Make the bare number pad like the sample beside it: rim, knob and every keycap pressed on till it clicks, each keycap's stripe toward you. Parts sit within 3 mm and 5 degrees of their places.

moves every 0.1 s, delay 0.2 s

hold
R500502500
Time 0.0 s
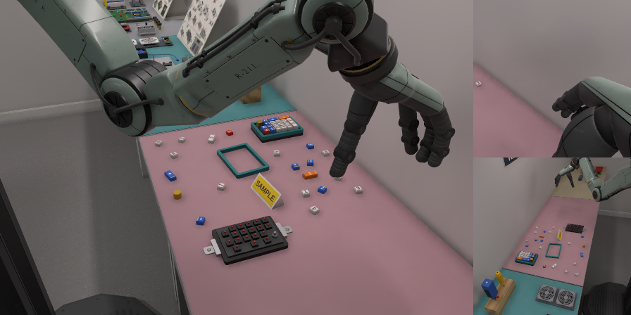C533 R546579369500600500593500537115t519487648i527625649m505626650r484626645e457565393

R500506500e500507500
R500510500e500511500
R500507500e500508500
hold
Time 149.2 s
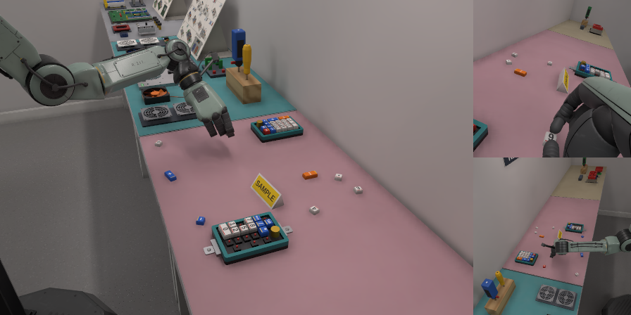C533 R489639491536593511539495408004t522539629i524570630m508554576r487552567e385587459

R510501447498477499500
R510500449498477498500
R509499453499479497500
R508499457499480497500
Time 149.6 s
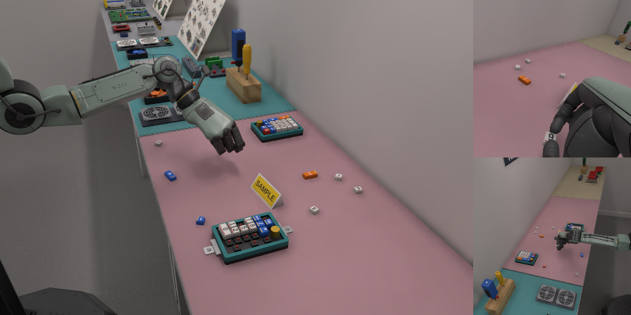C533 R493640470531593520567493426004t522539629i524570630m508554576r487552567e373595442

R508500459499481498500
R508501461499483498500t502507497i501495499
R508500464499485498500
R507500466499485498500
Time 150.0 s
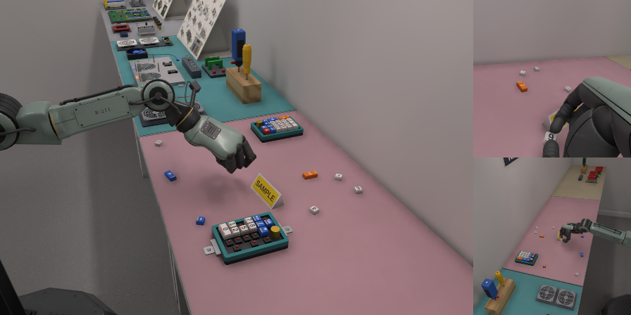C533 R496640452527592527586490449004t522539629i524570631m508554576r487552567e368597433

R507500467500485499500
R507500466500485499500
R508500466499485498500
R507500466499485498500
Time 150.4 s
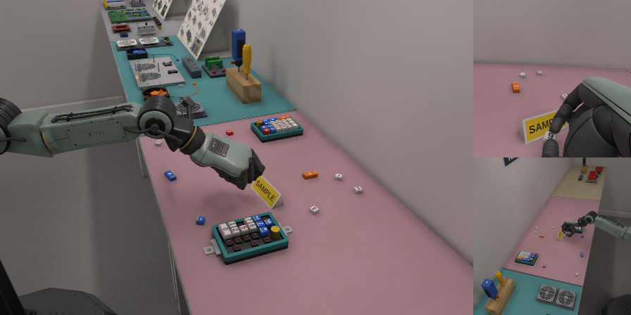C533 R499640437522592533595488471004t523540629i524571632m508554576r487552567e371597427

R507500465500484498500
R508500463500482498500
R509500461499482498500
R508501462499483499500
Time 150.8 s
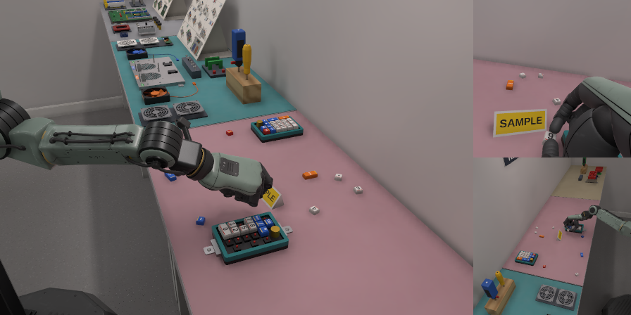C533 R502640421516592537599485495004t523540629i524571632m508554576r487552567e380593419

R507505466500484499500
R507507469500486499500
R506507474500489499500
R504506481500491499500
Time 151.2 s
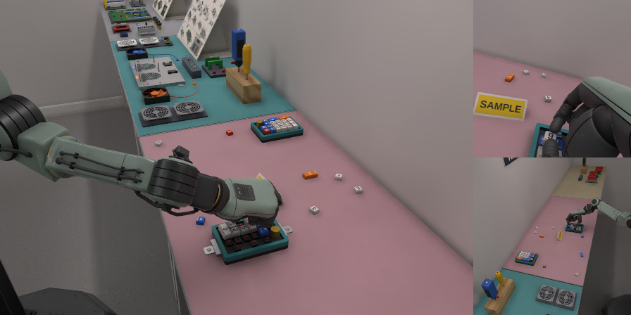C533 R505642405508591540597483520004t523540629i524571632m508554576r487552567e394585407

R502504490i501494496
R500501497499499500500
hold
hold
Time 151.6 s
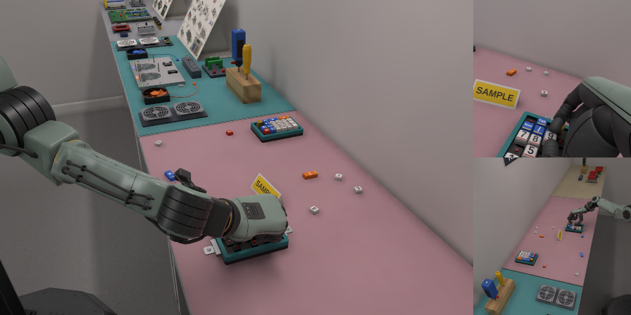C533 R505644400506591541594482527004t523540629i524571631m508554576r487552567e400580401

R500501500500494500500
R500502500500489500500
R500503499500492500500
R500506500
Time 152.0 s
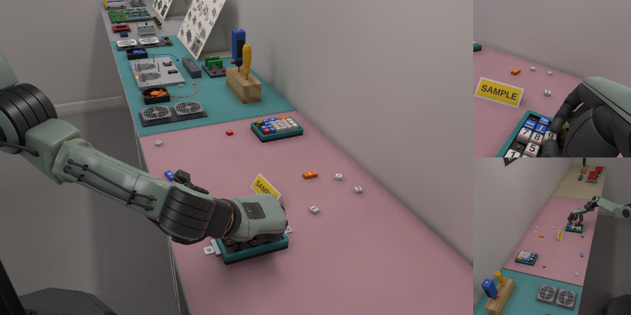C533 R505644400502591541592482536004t523540629i524571631m508554576r487552567e404576399

R500505500
R500504501
hold
R500502500
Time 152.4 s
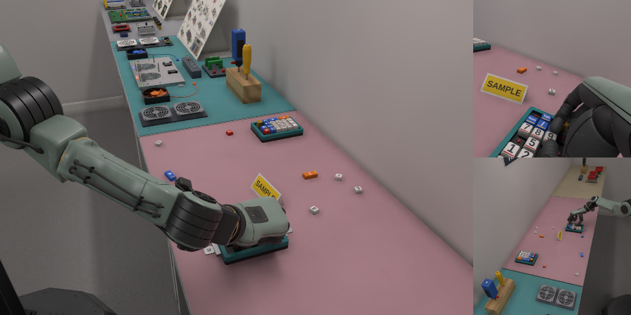C533 R505646400501591541591482538004t523539629i524570630m508554576r487552567e406574398

hold
hold
Rt500503498i500497499
R500503500t500501500i500499500
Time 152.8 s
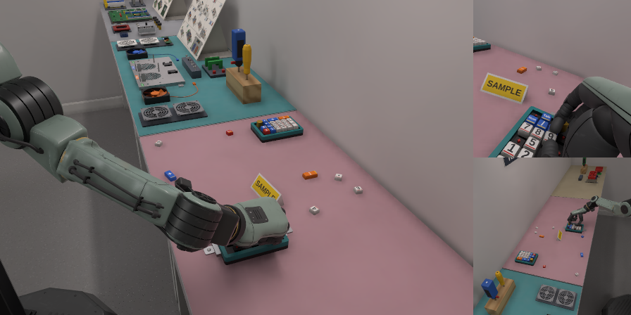C533 R505646400502591541591482538004t523539629i524570630m508554576r487552567e406574398

R500502500t500499500i500501500
Rt500499500
R500501500i500502500
R500500500499500500500t500498500i500503501
